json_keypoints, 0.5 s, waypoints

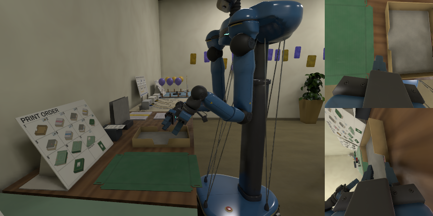R 472 -7 50, 57 70 -43, -5 -50 -87, 36. L 428 287 104, 49 -16 -86, -31 -95 0, 0. Base. Camera 506 1138 395, -2 -98 -19, -100 3 -4
{"right": {"points": [404.0, -90.9, 102.2, 473.6, 6.9, 74.3, 470.7, -21.0, 25.8]}, "left": {"points": [368.8, 306.1, 207.3, 424.5, 277.4, 104.4, 430.7, 296.4, 104.5]}, "base": [0.0, 0.0, 0.000]}

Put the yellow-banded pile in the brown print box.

{"right": {"points": [410.5, -117.7, 148.8, 480.9, -21.8, 116.7, 479.3, -52.6, 69.9]}, "left": {"points": [397.4, 257.0, 211.6, 451.2, 231.5, 106.9, 456.4, 250.8, 106.8]}, "base": [0.1, 0.0, 0.000]}
